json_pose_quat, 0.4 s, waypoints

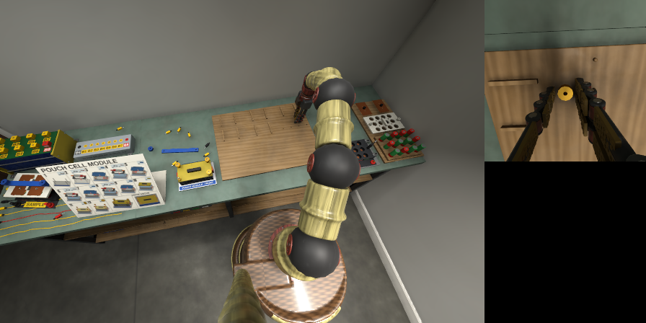R 767 -227 34, 1 1 -100, -99 -10 -1, 33. Camera 45 182 943, 44 -4 -89, -9 -100 0
{"arm": {"position": [0.767, -0.227, 0.034], "rotation": [0.005, -0.743, 0.670, 0.000], "gripper": 0.033}}

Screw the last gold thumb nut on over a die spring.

{"arm": {"position": [0.767, -0.228, 0.034], "gripper": 0.018}}
